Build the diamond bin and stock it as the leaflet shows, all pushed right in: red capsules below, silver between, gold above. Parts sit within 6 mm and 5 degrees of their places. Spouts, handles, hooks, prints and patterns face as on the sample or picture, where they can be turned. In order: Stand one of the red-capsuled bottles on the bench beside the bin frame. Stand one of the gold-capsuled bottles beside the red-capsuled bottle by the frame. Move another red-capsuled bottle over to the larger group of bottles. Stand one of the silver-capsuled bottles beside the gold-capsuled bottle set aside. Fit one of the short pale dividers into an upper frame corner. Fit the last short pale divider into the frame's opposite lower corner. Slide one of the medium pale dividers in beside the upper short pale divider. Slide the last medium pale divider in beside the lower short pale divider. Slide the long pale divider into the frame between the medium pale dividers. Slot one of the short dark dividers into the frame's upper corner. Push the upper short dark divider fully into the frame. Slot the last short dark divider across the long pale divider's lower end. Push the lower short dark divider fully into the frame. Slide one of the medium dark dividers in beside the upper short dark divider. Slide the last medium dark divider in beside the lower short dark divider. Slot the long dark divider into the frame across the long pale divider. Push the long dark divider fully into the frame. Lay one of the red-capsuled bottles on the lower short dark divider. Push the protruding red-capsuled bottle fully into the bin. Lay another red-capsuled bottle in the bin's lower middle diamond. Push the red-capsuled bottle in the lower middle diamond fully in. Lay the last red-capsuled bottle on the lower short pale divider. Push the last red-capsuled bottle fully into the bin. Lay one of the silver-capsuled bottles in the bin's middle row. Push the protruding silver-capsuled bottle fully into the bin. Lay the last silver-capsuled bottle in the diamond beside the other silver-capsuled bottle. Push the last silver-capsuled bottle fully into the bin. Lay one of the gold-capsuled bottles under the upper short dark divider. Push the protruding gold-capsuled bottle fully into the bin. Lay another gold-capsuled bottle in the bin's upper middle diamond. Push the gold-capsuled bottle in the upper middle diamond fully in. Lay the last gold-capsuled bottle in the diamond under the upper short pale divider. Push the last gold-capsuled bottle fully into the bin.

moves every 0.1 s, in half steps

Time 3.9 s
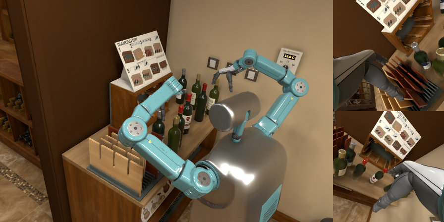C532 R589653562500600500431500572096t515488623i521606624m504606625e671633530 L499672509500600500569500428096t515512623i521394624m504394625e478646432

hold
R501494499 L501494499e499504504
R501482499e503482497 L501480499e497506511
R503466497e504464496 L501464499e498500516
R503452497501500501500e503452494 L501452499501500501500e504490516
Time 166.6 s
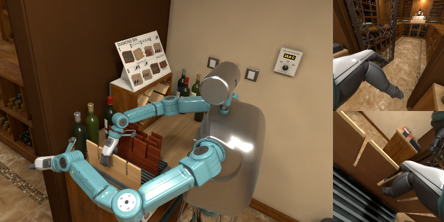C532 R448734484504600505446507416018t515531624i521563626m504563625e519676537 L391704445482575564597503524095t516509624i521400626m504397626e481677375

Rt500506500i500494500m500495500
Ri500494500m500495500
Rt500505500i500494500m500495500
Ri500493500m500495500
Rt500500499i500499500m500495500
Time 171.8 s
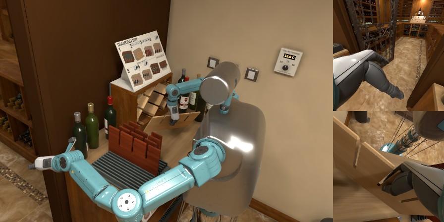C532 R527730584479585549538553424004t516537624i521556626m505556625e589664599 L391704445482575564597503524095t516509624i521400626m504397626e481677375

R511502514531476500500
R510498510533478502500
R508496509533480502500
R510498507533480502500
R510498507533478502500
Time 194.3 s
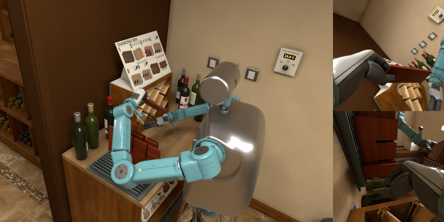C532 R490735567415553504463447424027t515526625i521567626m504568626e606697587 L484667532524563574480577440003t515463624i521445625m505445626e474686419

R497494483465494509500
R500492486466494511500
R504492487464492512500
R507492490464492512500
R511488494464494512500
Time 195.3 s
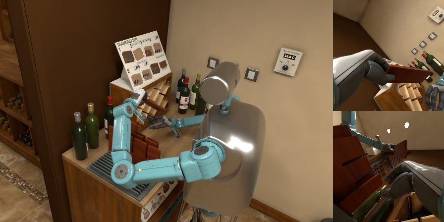C532 R496727561409522465487405473027t515526625i521567626m504568626e605710577 L484667532524563574480577440003t515463624i521445625m505445626e474686419

R532478507464494515500
R534476509464494515500
R535476508466494514500
R535474508466494514500
R535474508464494515500
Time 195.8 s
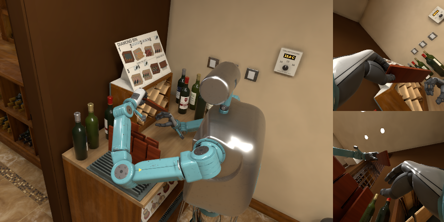C532 R506719563410497457501400505027t515526625i521567626m504568626e608713573 L484667532524563574480577440003t515463624i521445625m504445626e474686419

R535476508464494515500
R534476509466494517500
R534474509466494517500
R535474508464494515500
R534476506466494514500
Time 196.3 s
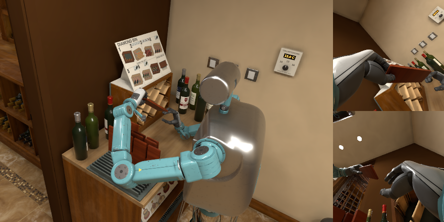C532 R516711566415470457513408538027t515526625i521567626m504568626e611716568 L484667532524563574480577440003t515463624i521445625m504445626e474686419

R532474505466494514500
R528474503469494514500
R513472493476494512500
R496470484484496507500
R492482489
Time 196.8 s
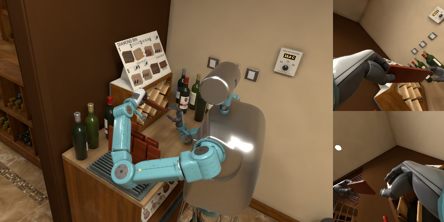C532 R521703565421452463519422560027t515526625i521567626m504568626e614717564 L484667532524563574480577440003t515463624i521445625m504445626e474686419

R497494497499500501500
hold
hold
hold
R489494483494500500500
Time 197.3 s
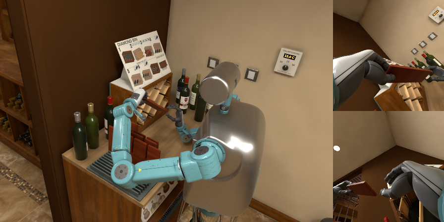C532 R520702565421451463520423561027t515526625i521567626m504568626e614718564 L484667532524563574480577440003t515463624i521445625m504445626e474686419

R476488467489500500500
R469482460489500500500
R468476461492500500500
R466470466494500500500
R465466470
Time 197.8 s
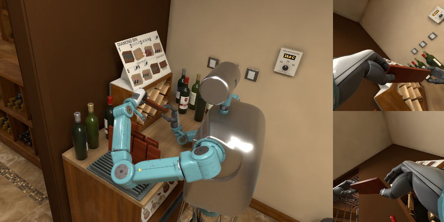C532 R511696555421448468520428567027t515526625i521567626m504568626e611722558 L484667532524563574480577440003t515463624i521445625m504445626e474686419

R465464470
R465464473
R469468474
R473472478
R485484487
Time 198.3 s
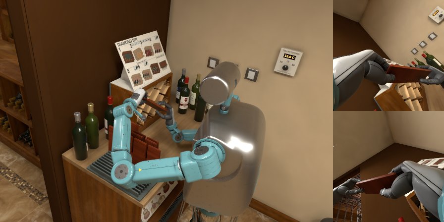C532 R503687548421448468520428567027t515526625i521567626m504568626e604726555 L484667532524563574480577440003t515463624i521445625m504445626e474686419

hold
hold
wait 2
Rt500505500i500496500m500497500
Rt500507500i500493500m500495500
Rt500507500m500495500
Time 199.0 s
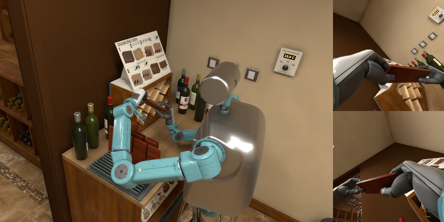C532 R503687548421448468520428567018t515531625i521563626m504565626e604726555 L484667532524563574480577440003t515463624i521445625m504445626e474686419

Rt500506500i500493500m500494500
Rt500506500i500493500m500494500
Rt500506500i500493500m500494500
Rt500506499i500493499m500494499
Rt500501499i500498499m500494500
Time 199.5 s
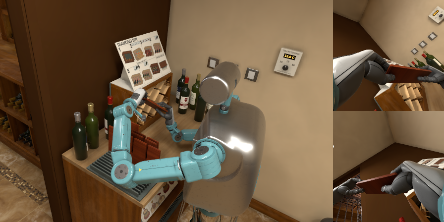C532 R503687548421448468520428567006t515536625i521556627m504557626e604726555 L484667532524563574480577440003t515463624i521445625m504445626e474686419

Rt500504499i500495499m500499500
Rt501512496i500491497m500498499
Rt502520493i499487495m500497497
Rt502524491i499484494m500494497
Rm500494497
